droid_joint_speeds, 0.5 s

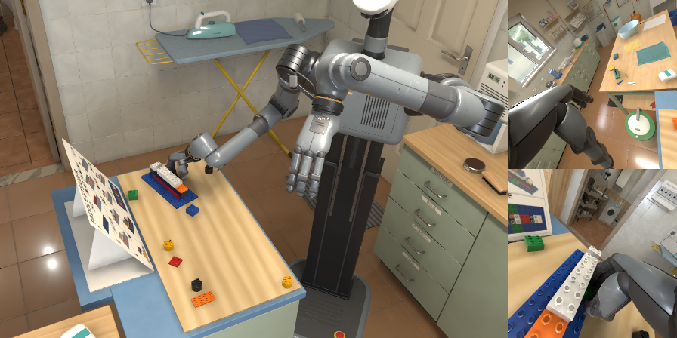R joints -38 14 18 110 -15 -78 103, 181 -587 37, 10 -7 -99, -43 -90 2, 32, tips 17 22 123, 26 71 124, 6 70 124, -14 43 56. L joints 104 40 -62 75 -107 91 -124, 592 -44 538, 0 0 -100, -100 0 0, 96, tips 17 13 122, 29 -106 123, 6 -107 125, -18 -107 121. Torso joints 830. Camera 1415 114 1191, -75 -25 -62, -35 93 5

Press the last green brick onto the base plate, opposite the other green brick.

[0.01, 0.07, 0.12, 0.28, 0.13, -0.32, -0.11, 0.45, 0.000, -0.017, 0.000, 0.001, 0.014, 0.000, 0.000, 0.016, 0.000, 0.000, -0.004, 0.016, 0.00, 0.00, 0.00, -0.01, 0.00, 0.00, 0.00, 0.00, 0.000, 0.000, 0.000, 0.000, 0.000, 0.000, 0.000, 0.000, 0.000, 0.000, 0.000, 0.000, 0.000]
